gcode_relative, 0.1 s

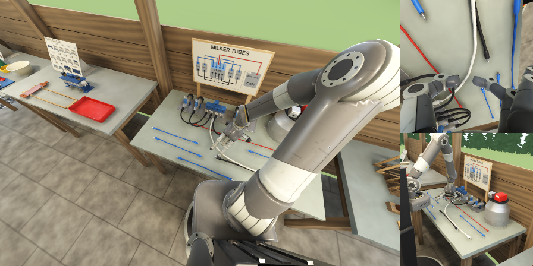R 453 -2 120, 2 16 -99, -73 68 10, 24, tips 0 -25 157, 30 124 157, 0 23 160, -30 121 161. Base. Head 2 56. Camera 11 159 863, 56 2 -83, 3 -100 0

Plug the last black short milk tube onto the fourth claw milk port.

G91 G1 X-16.6 Y9.2 Z-12.3 A-0.7 B0.4 C6.0 S24.4
